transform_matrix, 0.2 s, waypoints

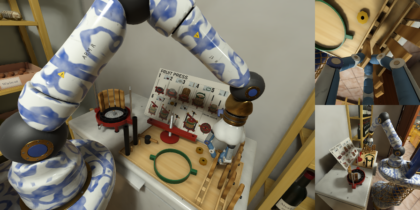R 413 -320 134, 0 1 -100, 1 -100 -1, 8, tips 0 -14 146, 8 7 145, -8 7 144. Base. Camera 9 -330 514, 72 48 -50, 58 -81 5
matrix: 1.000 0.007 0.001 0.413 0.007 -1.000 0.006 -0.320 0.001 -0.006 -1.000 0.134; gripper: 0.008; thumb: 0.000 -0.014 0.146; index: 0.008 0.007 0.145; middle: -0.008 0.007 0.144
base: 0.000 0.000 0.000

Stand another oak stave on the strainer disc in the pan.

matrix: 1.000 0.007 0.002 0.413 0.007 -1.000 0.004 -0.320 0.002 -0.004 -1.000 0.134; gripper: 0.000; thumb: 0.000 0.001 0.138; index: -0.002 -0.004 0.137; middle: 0.001 -0.003 0.137
